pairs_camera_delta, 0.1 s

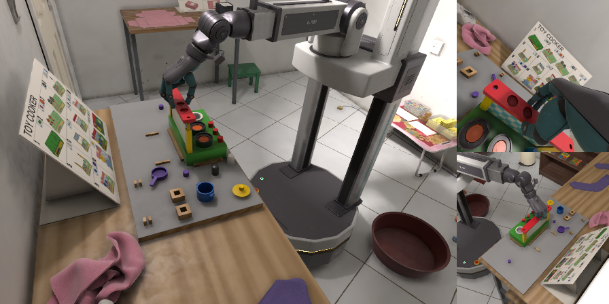R -144 -147 913, -4 78 63, -93 20 -32, 30, tips 15 23 122, 24 68 123, 6 68 123, -8 28 65, -17 31 57. Base. Camera 1473, 4 -79 -61

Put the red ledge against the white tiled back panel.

position x=+0 y=+1 z=+1 rotation rx=+0.5 ry=+0.2 rz=+0.6 grip=-15 thumb thumb_x=+3 thumb_y=+29 thumb_z=-11 index index_x=-3 index_y=-16 index_z=-4 middle middle_x=+0 middle_y=-15 middle_z=-5 ring ring_x=+0 ring_y=+0 ring_z=-1 little little_x=+0 little_y=+0 little_z=+1
